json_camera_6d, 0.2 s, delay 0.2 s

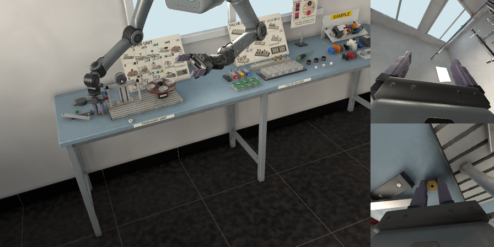R -501 -68 2080, 9 83 55, 100 -8 -5, 27. L 5 -251 1533, -69 20 -70, 61 68 -40, 94. Base. Camera 1871, -9 -83 -55
{"right": {"position": [-0.501, -0.068, 2.080], "rotation": [-0.002, -0.550, 0.835, 0.996, -0.077, -0.048], "gripper": 0.027}, "left": {"position": [0.005, -0.251, 1.533], "rotation": [-0.397, 0.702, 0.590, 0.607, 0.684, -0.405], "gripper": 0.094}, "base": [0.000, 0.000, 0.000]}

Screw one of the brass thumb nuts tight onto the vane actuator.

{"right": {"position": [-0.502, -0.078, 2.073], "rotation": [-0.002, -0.550, 0.835, 0.996, -0.077, -0.048], "gripper": 0.001}, "left": {"position": [0.005, -0.251, 1.533], "rotation": [-0.397, 0.702, 0.591, 0.607, 0.684, -0.405], "gripper": 0.094}, "base": [0.000, 0.000, 0.000]}
